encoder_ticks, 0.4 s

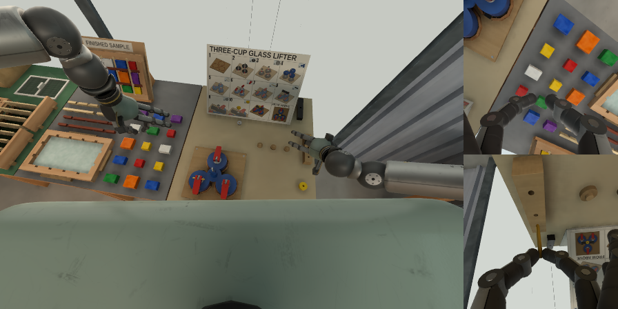R joints 60 76 -117 129 20 -59 -2, 463 -340 101, 71 -13 -69, 19 98 0, 1, tips 0 -11 144, 23 89 139, 0 8 146, -23 89 139. L joints 114 59 -120 120 -76 6 76, 445 311 223, 0 0 -100, -30 95 0, 10, tips 0 15 145, 23 -102 129, 0 -13 146, -23 -102 129. Torso joints 877. Base. Camera 114 -1 722, 43 0 -90, -1 -100 0
2734,2917,720,3517,2278,1380,2023,1,0,-11,144,23,89,139,0,8,146,-23,89,139,3341,2719,684,3413,1184,2113,2913,10,0,15,145,23,-102,129,0,-13,146,-23,-102,129,877,0,0,2048

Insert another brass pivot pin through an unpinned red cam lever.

2747,2886,833,3538,1876,1304,2385,0,0,-4,142,23,85,142,0,-2,142,-23,80,144,3341,2720,684,3413,1184,2113,2913,10,0,15,144,23,-103,129,0,-13,146,-23,-102,129,877,0,0,2048
